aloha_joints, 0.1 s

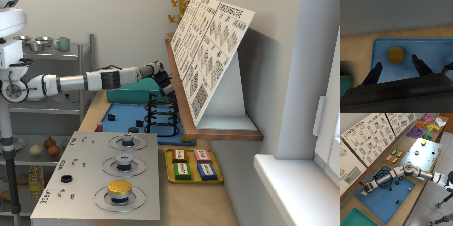R joints -5 96 -96 58 -108 69 -121, 906 390 69, 52 9 -85, 17 -99 -1, 81. Torso joints 580. Base. Camera 767 -1458 667, 5 94 -33, 100 -4 5
[-0.084, 1.667, -1.684, 1.018, -1.892, 1.203, -2.116, 0.74, 0.580, 0.000, 0.000, 0.000]

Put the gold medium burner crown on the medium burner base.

[-0.095, 1.657, -1.688, 0.995, -1.895, 1.188, -2.129, 0.74, 0.580, 0.000, 0.000, 0.000]
